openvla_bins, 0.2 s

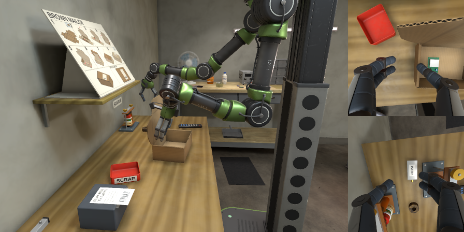R -180 -119 1599, 4 91 42, 99 1 -11, 54, tips 0 -36 146, 12 35 147, -12 35 147. L -52 81 962, -27 91 32, 28 -25 93, 44, tips 0 31 145, 12 -30 146, -12 -30 146. Base. Camera 498, -1 -96 -28

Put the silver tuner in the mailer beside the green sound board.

132 161 137 127 132 129 110 128 128 128 128 128 128 128 128 128 128 128 128 128 128 128 89 128 128 128 128 128 128 128 128 128 128 128 128
